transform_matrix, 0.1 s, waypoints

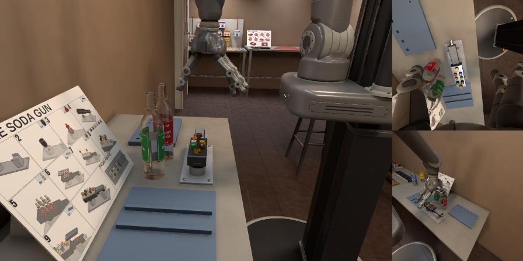R 409 24 245, 1 0 -100, -99 14 -1, 152, tips 0 -93 176, 30 125 157, 0 91 178, -30 124 157. Base. Camera 298 879 451, 15 -91 -39, -98 -17 2
matrix: -0.142 -0.990 0.007 0.409 -0.990 0.142 -0.002 0.024 0.001 -0.008 -1.000 0.245; gripper: 0.152; thumb: 0.000 -0.093 0.176; index: 0.030 0.125 0.157; middle: 0.000 0.091 0.178; ring: -0.030 0.124 0.157
base: 0.000 0.000 0.000

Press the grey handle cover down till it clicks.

matrix: -0.141 -0.990 0.016 0.406 -0.990 0.141 0.001 0.024 -0.003 -0.015 -1.000 0.253; index: 0.030 0.124 0.158; middle: 0.000 0.090 0.178
